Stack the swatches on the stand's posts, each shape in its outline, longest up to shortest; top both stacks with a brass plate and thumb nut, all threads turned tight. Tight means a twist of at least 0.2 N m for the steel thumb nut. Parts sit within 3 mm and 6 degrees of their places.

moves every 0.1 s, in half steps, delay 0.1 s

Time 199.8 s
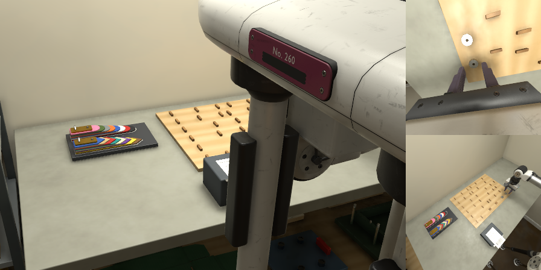C527 R598647548500600500464500593038e624592462

R502536501
R500528500
R500516500
hold
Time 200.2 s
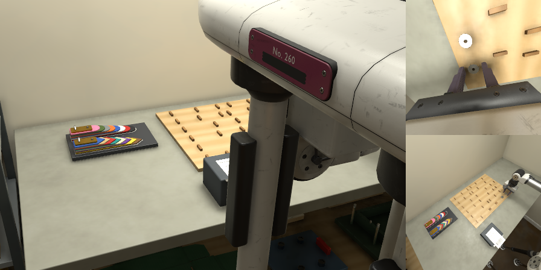C527 R599653548500600500464500593038e625595462

R500502500
R500500500500500500477
hold
R500500500
hold
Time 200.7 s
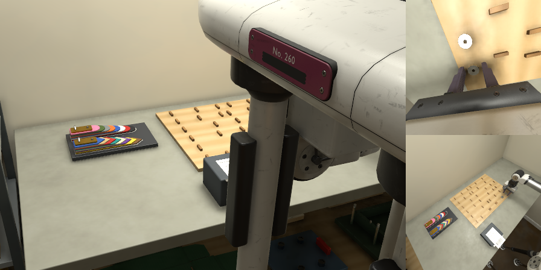C527 R599654548500600500464500593035e625595462

hold
hold
R500498500
R500488500
R500472500e500482500
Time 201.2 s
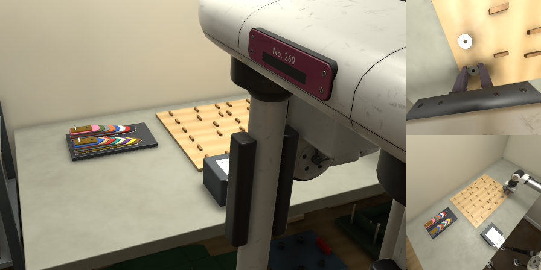C527 R599653548500600500464500593025e625595462

R494450500e498468501
R482436497e495460505
R455448491
R427464488
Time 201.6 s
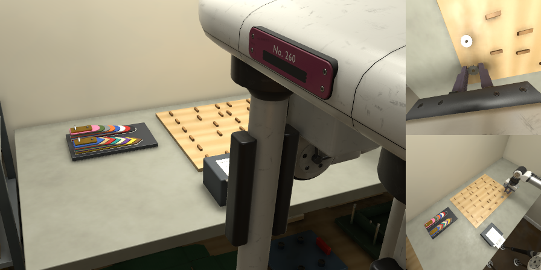C527 R596643548500600500464500593025e624589462

R404486486
R394496485e486494527
R388500483e480488536
R387500481e477490539
